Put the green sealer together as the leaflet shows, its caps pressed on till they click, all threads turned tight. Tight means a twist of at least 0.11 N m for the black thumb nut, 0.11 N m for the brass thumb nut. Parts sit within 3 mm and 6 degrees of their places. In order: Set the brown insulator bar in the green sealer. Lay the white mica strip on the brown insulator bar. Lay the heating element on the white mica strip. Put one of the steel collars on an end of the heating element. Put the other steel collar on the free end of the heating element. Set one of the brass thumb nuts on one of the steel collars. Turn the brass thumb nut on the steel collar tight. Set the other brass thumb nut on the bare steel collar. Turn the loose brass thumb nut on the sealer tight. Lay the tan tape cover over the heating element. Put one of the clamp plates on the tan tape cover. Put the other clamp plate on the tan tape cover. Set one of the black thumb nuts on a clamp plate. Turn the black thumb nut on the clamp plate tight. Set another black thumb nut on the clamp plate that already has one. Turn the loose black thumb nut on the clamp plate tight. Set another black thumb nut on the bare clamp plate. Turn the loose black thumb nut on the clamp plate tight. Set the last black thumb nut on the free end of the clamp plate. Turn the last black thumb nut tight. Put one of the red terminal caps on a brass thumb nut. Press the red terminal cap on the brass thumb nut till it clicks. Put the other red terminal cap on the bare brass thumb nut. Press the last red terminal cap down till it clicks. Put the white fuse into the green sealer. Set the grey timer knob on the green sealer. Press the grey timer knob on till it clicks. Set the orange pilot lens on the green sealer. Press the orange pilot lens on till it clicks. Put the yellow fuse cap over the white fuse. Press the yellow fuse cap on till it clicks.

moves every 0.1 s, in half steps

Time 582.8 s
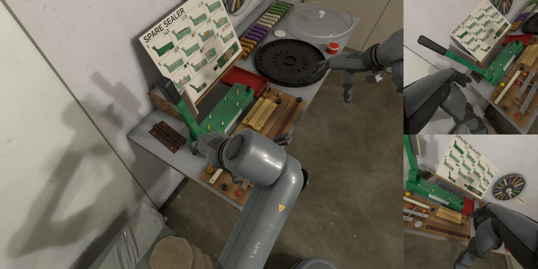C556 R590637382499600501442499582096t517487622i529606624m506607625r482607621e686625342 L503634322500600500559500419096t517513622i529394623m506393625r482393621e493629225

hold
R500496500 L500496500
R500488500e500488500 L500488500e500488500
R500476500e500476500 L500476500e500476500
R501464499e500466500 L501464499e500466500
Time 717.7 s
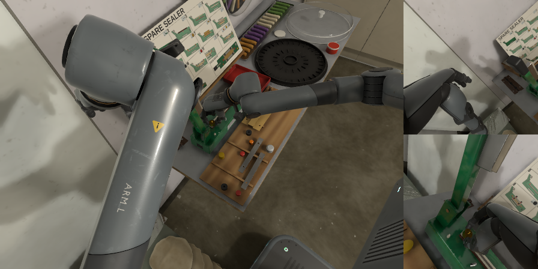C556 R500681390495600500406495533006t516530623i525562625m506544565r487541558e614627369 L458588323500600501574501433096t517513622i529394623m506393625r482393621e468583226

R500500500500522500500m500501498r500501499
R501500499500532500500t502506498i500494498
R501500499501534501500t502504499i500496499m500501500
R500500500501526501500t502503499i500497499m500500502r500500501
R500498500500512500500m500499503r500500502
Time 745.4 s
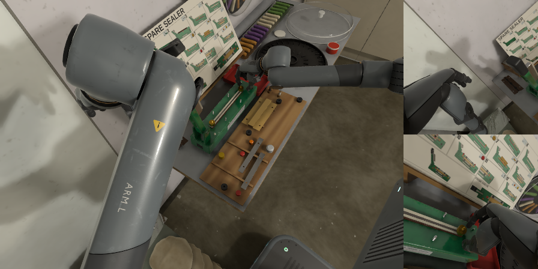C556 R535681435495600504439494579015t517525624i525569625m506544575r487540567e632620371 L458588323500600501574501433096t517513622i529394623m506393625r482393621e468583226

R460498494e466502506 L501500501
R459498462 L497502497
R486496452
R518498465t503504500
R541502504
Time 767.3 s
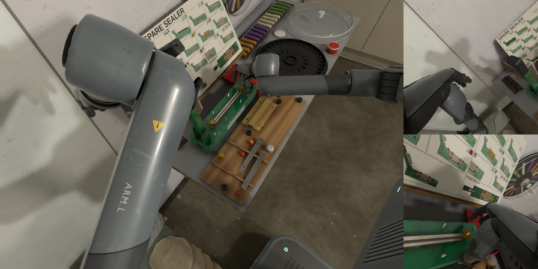C556 R532679431496600506469494595049t517502623i528591625m506544575r487541567e625625369 L458588323500600501574500433096t517513622i529394623m506393625r482393621e468583226

R500466500t500512486i499490488
R500462500t500511487i499489486
R503466497500496500500t500510491i499490489
R506476494499494499500t500509496i499490495
R508490491499490499500t501507498i500493497m500500499r500500499
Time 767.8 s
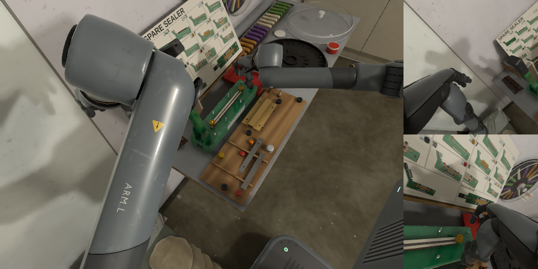C556 R533670431496600505467494594024t517519608i526575609m506544575r487541567e627622371 L458588323500600501574500433096t517513622i529394623m506393625r482393621e468583226

R508502489499488499500t500501500i500498500m500500501r500499500e520488503
R510508487499486499500t500502500i500496499m500500501
R511510486499486499500t501511497i499488495m500500498r500500498
R511512486499486499500t500501500i500499500m500500499r500501500
R511512486499486499500m500500501
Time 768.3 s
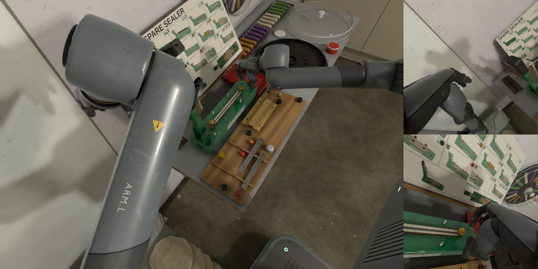C556 R535672427497600504455495589009t518528606i526563606m506544573r487540566e633620371 L458588323500600501574500433096t517513622i529394623m506393625r482393621e468583226

R514512486499486499500m500500501r500500501
R513512484499486499500m500500501
R514516483499486499500
R516518482499486499500
R517520480497488500500
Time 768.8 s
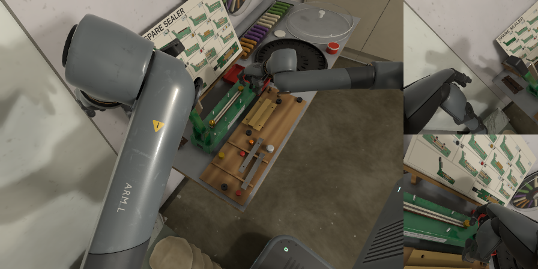C556 R539676423498600503443497582018t517523608i526570609m506544575r487540567e639619370 L458588323500600501574500433096t517513622i529394623m506393625r482393621e468583226

R518522479499488499500
R518524476499488499500
R518526476499488499500
R520528477499490499500
R518528479499492499500
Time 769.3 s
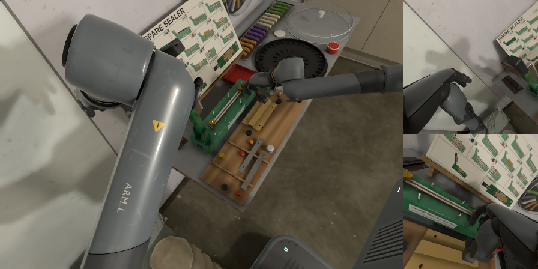C556 R544683417499600501435499576018t517522608i526570609m506544575r487540567e645619367 L458588323500600501574500433096t517513622i529394623m506393625r482393621e468583226

R518528479500494500500
R517530480500496500500
R514530480500496500500
R513530482
R508524489
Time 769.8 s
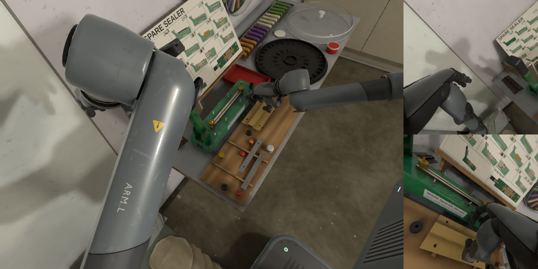C556 R549691411500600501432499573018t517522608i526570609m506544575r487540567e648621364 L458588323500600501574500433096t517513622i529394623m506393625r482393621e468583226

R506520494
R501512499
R501506499
hold
R500500500
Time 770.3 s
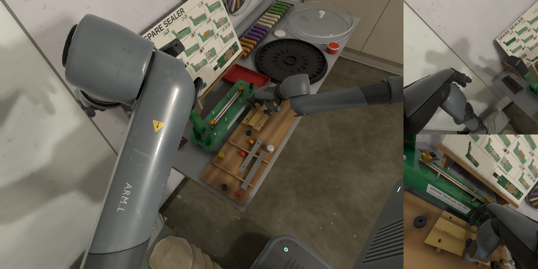C556 R549694411500600501432499573018t517522608i526570609m506544575r487540567e649622363 L458588323500600501574501433096t517513622i529394623m506393625r482393621e468583226

hold
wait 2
R500508500500500503500
R501516499501500504500
R501520499503500503500
R500518500
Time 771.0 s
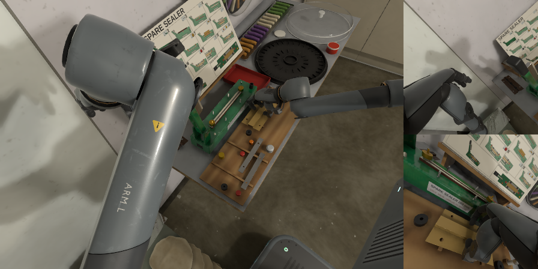C556 R549697411498600502432497573018t517522608i526570609m506544575r487540567e649624362 L458588323500600501574500433096t517513622i529394623m506393625r482393621e468583226

R500514500
R500510500t500503500i500498500
Rt500505500i500496500
Ri500495500
Ri500496500
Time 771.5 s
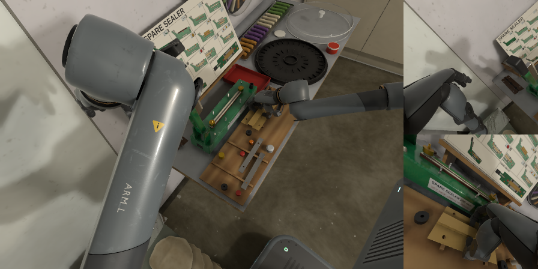C556 R549699410498600502432497573012t517526607i526567609m506544575r487540567e648626361 L458588323500600501574501433096t517513622i529394623m506393625r482393621e468583226

Rt500502500i500496500
Ri500495500
Rt500502500i500501500
Rt500499500i500499500
Rt501502499i500497498m500500498r500500498
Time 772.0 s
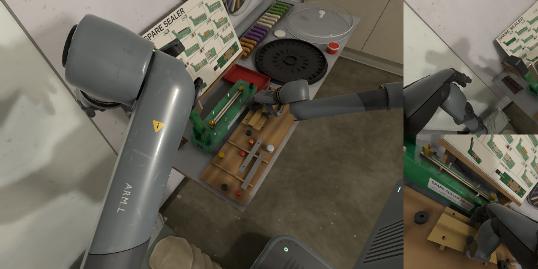C556 R549699411498600503432497573010t517528608i526564609m506544575r487540567e648626361 L458588323500600501574501433096t517513622i529394623m506393625r482393621e468583226

Rt501505498i500493497m500500497r500500497
Rt501506498
Rt500507498i499493498m500500497r500500497
R500502500m500500497r500500497
Rt501507498m500500497
Rm500500497r500500497
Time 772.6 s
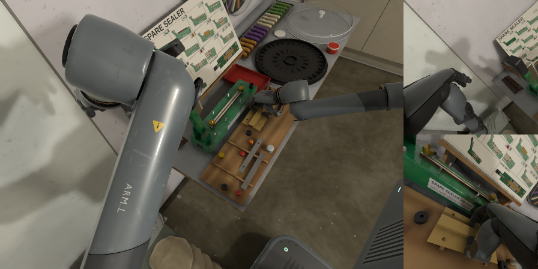C556 R549699411498600503432496573008t517529607i525562609m506544570r487540561e648626361 L458588323500600501574501433096t517513622i529394623m506393625r482393621e468583226

R500502500m500500497
hold
R500498500m500500497r500501497
R500490500e504488507
R500474500
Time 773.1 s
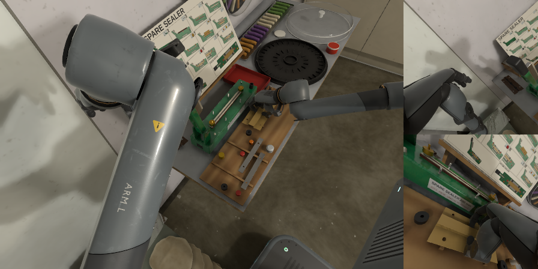C556 R549698411498600503432497573008t517529607i525562609m506544565r487541558e648625362 L458588323500600501574500433096t517513622i529394623m506393625r482393621e468583226

R500456500i500493496m500501498r500501499
R493440499
R476428499
R455428500499500499500
R435440500
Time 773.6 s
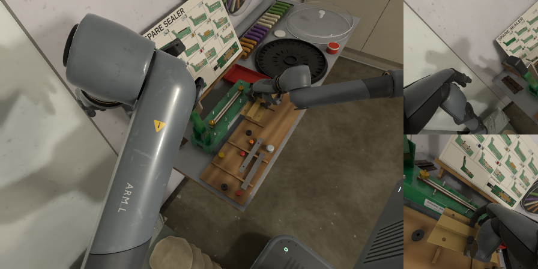C556 R544682411498600502432497573008t517529607i525562609m506545564r486542557e647619366 L458588323500600501574501433096t517513622i529394623m506393625r482393621e468583226

R421456500499500499500
R412468500499500499500
R412484500499502499500
R417502499499502499500e417514510
R432518497
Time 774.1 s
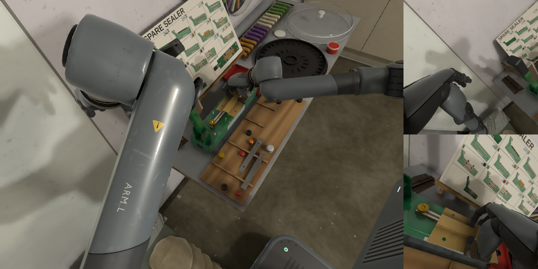C556 R521676410499600500433499574008t517529607i525562609m506545564r486542557e627623371 L458588323500600501574501433096t517513622i529394623m506393625r482393621e468583226

R456528499
R480530500500500500500
R496518501
R500506500
hold
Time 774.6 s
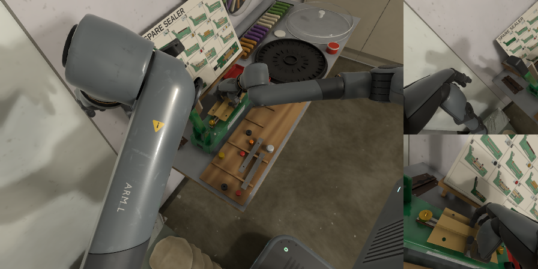C556 R515681410500600500433500574008t517529607i525562609m506545564r486542557e619625370 L458588323500600501574501433096t517513622i529394623m506393625r482393621e468583226

hold
hold
hold
hold
R501502499501504504500
R503502497503508506500
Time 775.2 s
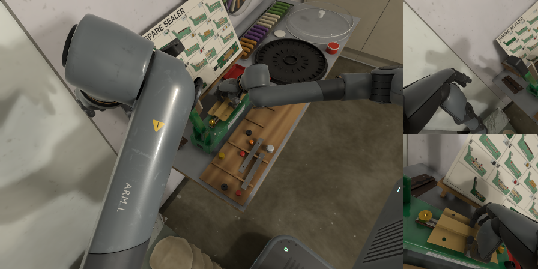C556 R515682410498600501434498575008t517529607i525562609m506545564r486542557e620626369 L458588323500600501574500433096t517513622i529394623m506393625r482393621e468583226

R501504496
R500508497501502501500
R500512500
R500516500
R500520500
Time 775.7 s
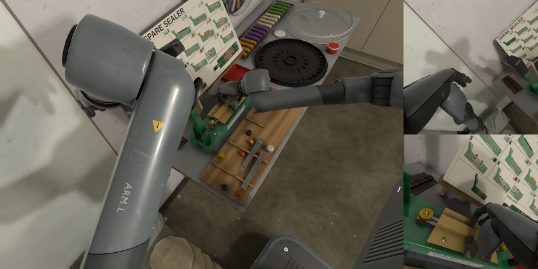C556 R515685410497600502436497576008t517529607i525562609m506545564r486542557e620628368 L458588323500600501574500433096t517513622i529394623m506393625r482393621e468583226

R500520500
R500514500
R500508500t502505498i500494497
R500504500t501502499i500498499
Rt500499500i500501500
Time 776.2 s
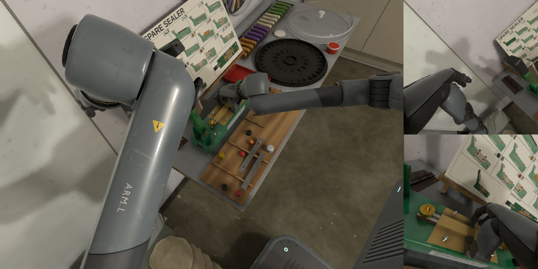C556 R515688410497600502435497576009t517528607i525563609m506545564r486542557e620629367 L458588323500600501574501433096t517513622i529394623m506393625r482393621e468583226

hold
Rt500498500i500502500
Rt500497500i500502500
Rt500494501i501507500m500500502r500499502
Rt500493501m500499505r500499505
Ri500504500m500498507r500498506
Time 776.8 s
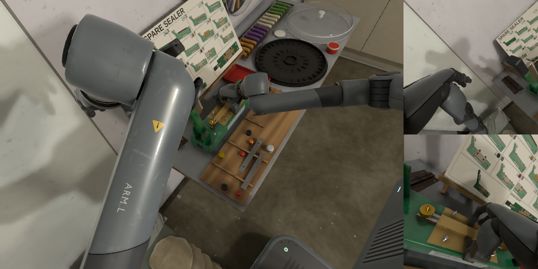C556 R515688410497600502436497576019t517522608i526570609m506544567r487541560e619629367 L458588323500600501574501433096t517513622i529394623m506393625r482393621e468583226

R501498499t501496500m500499507r500499506
R503490494t501497500m500500506r500499505
R504480487500498500500t501502500i500497500m500501505r500500504
R511476469t500502500i500499500
R518476445500498500500t500505499i500497499m500500499r500501500
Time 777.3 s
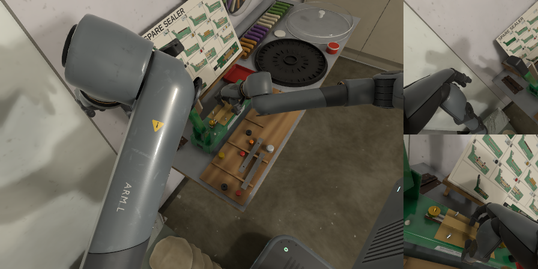C556 R517684405497600502435496576019t518521608i526569609m506544575r487540566e622628367 L458588323500600501574500433096t517513622i529394623m506393625r482393621e468583226

R525484424499496499500t500504500i500499500m500500501r500500501
R530494411t500502499i500498499m500500499r500500501e538506490
R530504405499496499500t500504499i500495499m500500498r500500498e537508486
R530510405500496497500t500499500i500499500m500500501r500499500e531514480
R530512405500496497500t500502500i500498500m500499500r500500499e528516477
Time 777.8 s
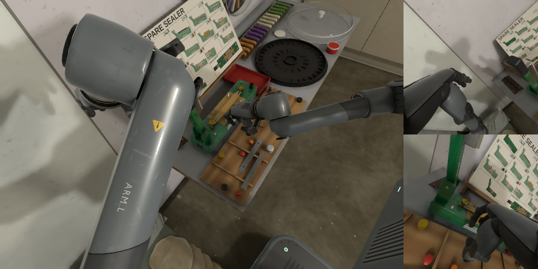C556 R525683380498600502432497573013t518525607i526565608m506544574r487540566e632631363 L458588323500600501574500433096t517513622i529394623m506393625r482393621e468583226

R530516405499496499500t499500501i500503501m500500502r500500501
R528520407499496499500
R528524409497496497500t500499500r500500501
R528528412497496497500
R524532419499496499500e514518475
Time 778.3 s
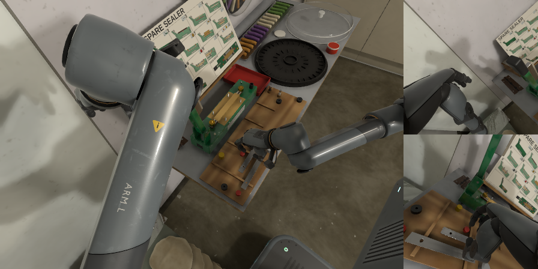C556 R532690355499600501429499571014t517525607i526567609m506544575r487540567e639637355 L458588323500600501574500433096t517513622i529394623m506393625r482393621e468583226

R517532438
R511528458500498500500
R508520477
R504510493
hold
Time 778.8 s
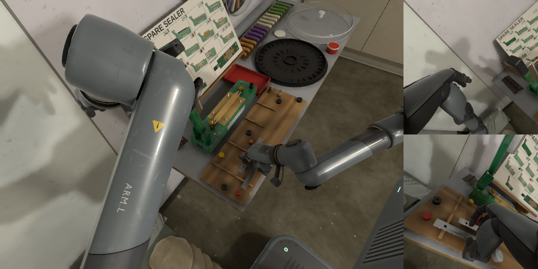C556 R535695347499600501429499570014t517525607i526567609m506544575r487540567e641640351 L458588323500600501574501433096t517513622i529394623m506393625r482393621e468583226

R500502500
hold
hold
hold
R500506500503500500500
R500514500504500501500
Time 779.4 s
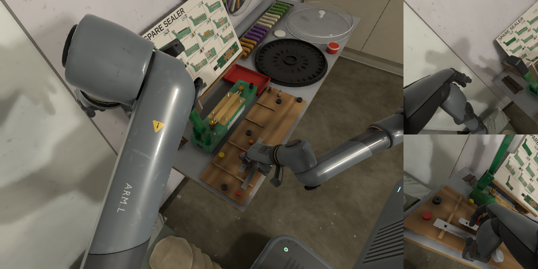C556 R535696347499600502428499570014t517525607i526567609m506544575r487540567e640640351 L458588323500600501574501433096t517513622i529394623m506393625r482393621e468583226

R500520500
R500520500
R500514500
R501508501t500502500i500497500
R501504501t500505500i500495500
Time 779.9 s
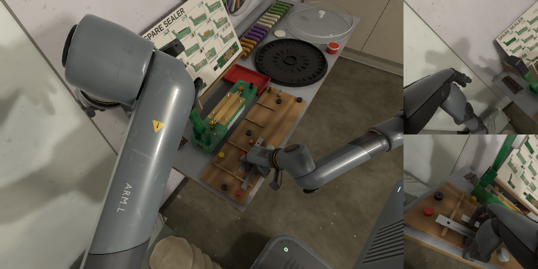C556 R535700347499600503428497570014t517525607i526567609m506544575r487540567e640641350 L458588323500600501574501433096t517513622i529394623m506393625r482393621e468583226

hold
Ri500495500
Rt500502500i500495500
Ri500495500
Rt500502500i500495500
